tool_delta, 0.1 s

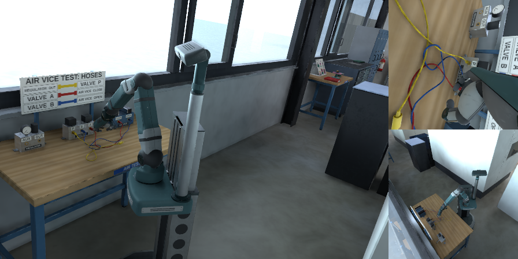R -428 780 1771, 20 72 66, -96 29 -2, 14, tips 17 26 107, 17 68 108, 7 43 74. Base. Camera 861, 5 36 93, 99 -15 0

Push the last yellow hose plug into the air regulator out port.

R509475518502505517501t501500499i500500500m500500500 B500500500
